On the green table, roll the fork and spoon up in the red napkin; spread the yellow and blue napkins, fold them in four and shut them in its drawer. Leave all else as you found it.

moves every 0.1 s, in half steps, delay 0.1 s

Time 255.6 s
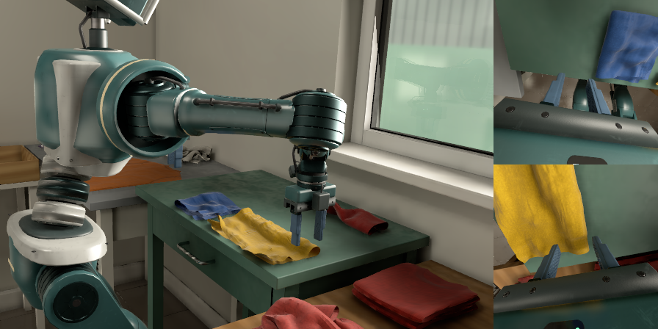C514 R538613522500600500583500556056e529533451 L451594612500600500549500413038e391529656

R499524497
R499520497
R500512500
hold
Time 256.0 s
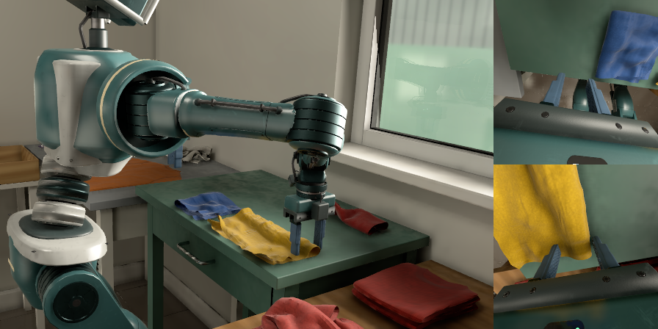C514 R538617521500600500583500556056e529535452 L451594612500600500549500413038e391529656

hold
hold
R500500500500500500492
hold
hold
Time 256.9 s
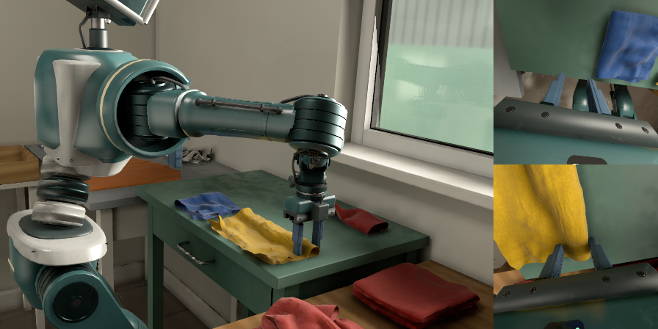C514 R538617521500600500583500556038e529535452 L451594612500600500549500413038e391529656

hold
R500500500500500500491
hold
R500500500500500500497
hold
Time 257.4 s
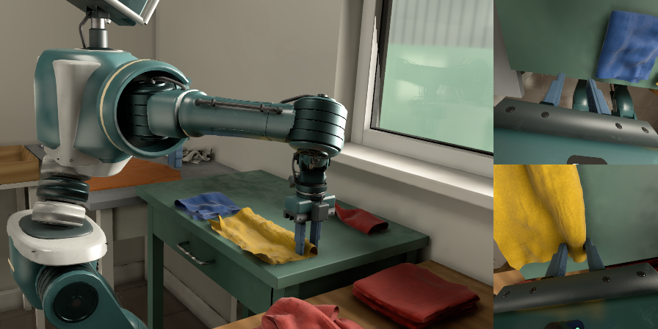C514 R538617521500600500583500556029e529535452 L451594612500600500549500413038e391529656

R500500500500500500490
R500500500500500500490
hold
hold
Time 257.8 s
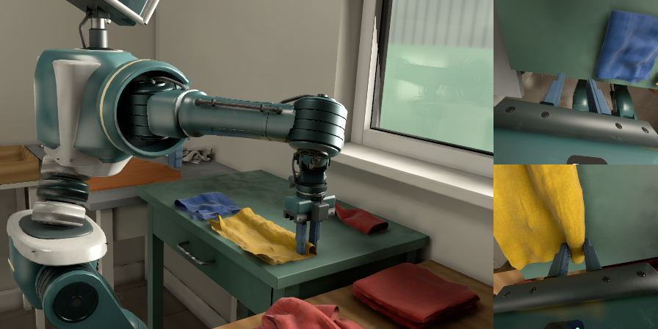C514 R538617521500600500583500556022e529535452 L451594612500600500549500413038e391529656

R500500500500500500494
hold
hold
hold
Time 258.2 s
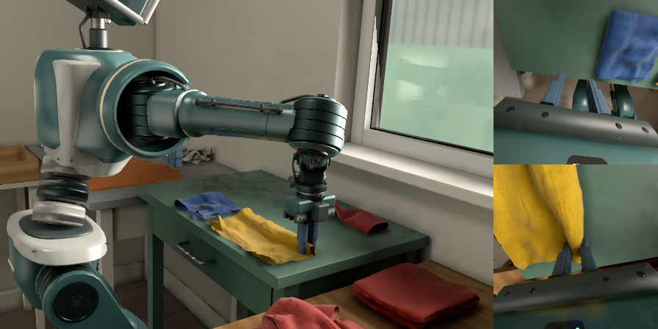C514 R538617521500600500583500556016e529535452 L451594612500600500549500413038e391529656

R500500500500500500495
hold
hold
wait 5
R506498496
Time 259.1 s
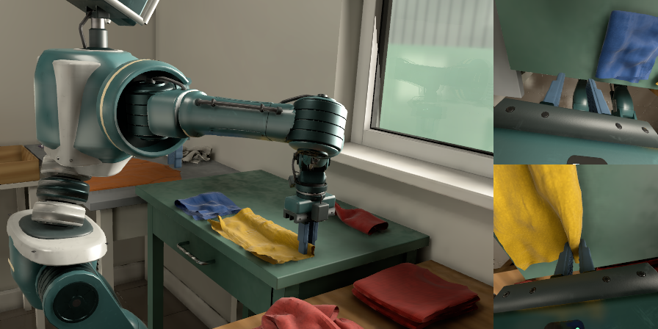C514 R538617521500600500583500556011e529535452 L451594612500600500549500413038e391529656

R512496492
R516496490
R516498490
R517500488
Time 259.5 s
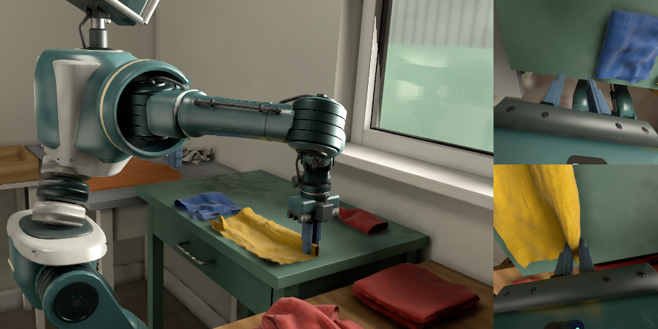C514 R541617519500600500583500556011e528535450 L451594612500600500549500413038e391529656

R519500487
R522500486
R522500486
R521500483
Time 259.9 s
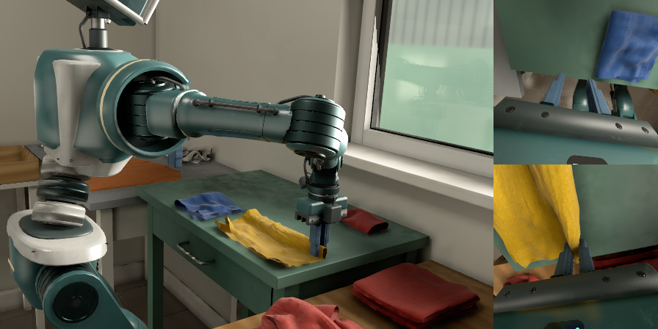C514 R544617517500600500583500556011e528535449 L451594612500600500549500413038e391529656

R524500482
R526500481e496494494
R526500481
R527500479
